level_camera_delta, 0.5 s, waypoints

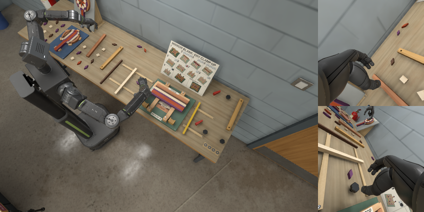R -142 1228 714, -2 94 33, -29 -32 90, 39, tips 13 13 105, 20 65 105, 5 65 105, -8 34 55, -18 33 50. L -554 1124 1182, 0 100 0, -75 0 -66, 40, tips 13 -13 104, 20 -66 105, 5 -65 105, -9 -34 55, -18 -33 50. Base. Camera 1355, 0 92 39, 100 0 0

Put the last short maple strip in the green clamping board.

R370515587482430497499t500501500m500499500r500500500l500501499 L500500500500500500499t500500500i500500500r500500499l500500500 B500500500
